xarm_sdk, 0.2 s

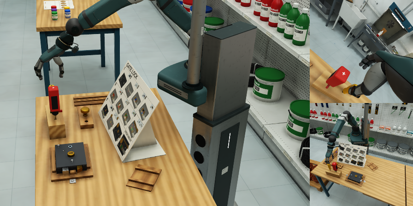R 395 572 269, 3 -1 -100, 49 87 0, 68, tips 15 5 124, 24 88 125, 6 89 125. Base. Camera -1122 1404 1080, 63 -61 -48, -68 -73 3
arm.set_servo_cartesian([395.1, 572.5, 269.1, -180.0, 1.7, 150.9])
arm.set_gripper_position(606)
arm.move_thumb(15.5, 5.1, 124.0)
arm.move_index(23.7, 88.3, 125.4)
arm.move_middle(6.2, 88.8, 125.5)
base.move(0.0, 0.0, 0.0)

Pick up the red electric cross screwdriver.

arm.set_servo_cartesian([408.2, 563.3, 261.9, -180.0, 1.7, 149.9])
arm.set_gripper_position(602)
arm.move_thumb(15.5, 5.2, 124.0)
arm.move_index(23.6, 88.7, 124.9)
arm.move_middle(6.1, 88.1, 124.7)
